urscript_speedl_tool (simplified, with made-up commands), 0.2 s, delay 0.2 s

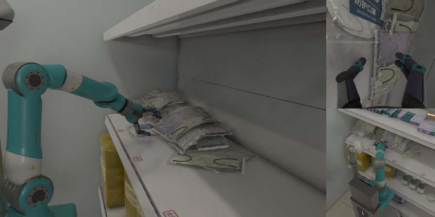R -37 270 1004, 67 57 47, 47 -82 33, 61, tips 0 -38 122, 10 37 123, -10 37 123. Camera 330, 0 20 98, 100 -1 0

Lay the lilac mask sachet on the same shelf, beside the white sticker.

speedl(in_tool([-0.005, 0.003, 0.127, 0.00, 0.00, 0.00]), a=5)
rq_move(108)
set_thumb([0.000, 0.000, 0.000])
set_index([0.000, 0.000, 0.000])
set_middle([0.000, 0.000, 0.000])
